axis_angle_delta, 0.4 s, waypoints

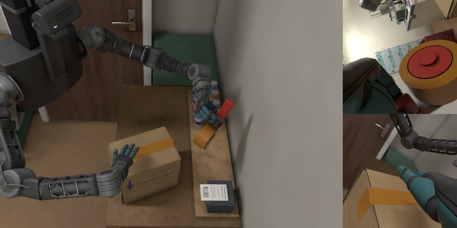R 524 -87 247, -10 20 -97, -38 90 23, 30, tips 55 104 75, 27 144 97, 4 154 101, -18 145 97. L 710 268 370, 95 -5 -32, 2 99 -11, 15, tips 22 -27 125, 19 -58 125, 4 -56 122, -12 -57 120. Base. Camera 1058 -551 1398, -37 54 -76, 79 61 5

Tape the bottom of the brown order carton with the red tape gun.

right position: 0.1 -0.1 0.0; gripper: 2.9; thumb: -0.1 0.0 0.0; index: 0.0 -0.1 0.0; middle: 0.0 0.0 0.0; ring: 0.0 0.0 0.0
left position: 2.2 -0.1 -2.5; rotation: 0.63 0.34 0.70 9.7; gripper: 0.0; thumb: -0.2 -3.5 -1.4; index: 0.1 2.4 -1.1; middle: 0.1 0.8 -0.4; ring: 0.0 0.3 -0.1
base: 0.0 0.0 0.0
